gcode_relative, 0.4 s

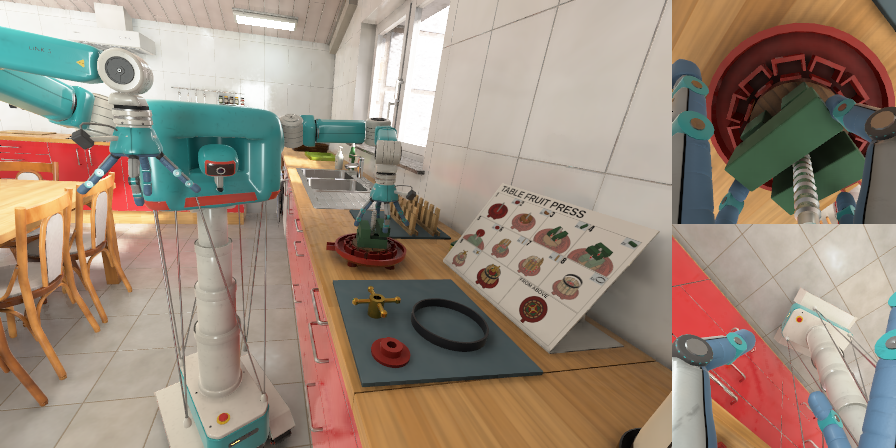R 373 -240 246, 1 1 -100, -95 31 0, 62, tips 0 -38 123, 95 0 110, 0 38 123, -95 0 110. L 444 368 119, 2 3 -100, 85 -53 0, 82, tips 0 48 123, 81 0 120, 0 -47 123, -76 0 122. Base. Camera 1059 -322 416, -73 60 -32, 62 78 8

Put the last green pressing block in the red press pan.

T1 G91 G1 X0.0 Y0.0 Z0.0 A0.0 B0.0 C0.0 S62.4
T2 G91 G1 X-3.6 Y-1.8 Z-4.2 A-0.4 B-0.2 C-1.7 S67.4
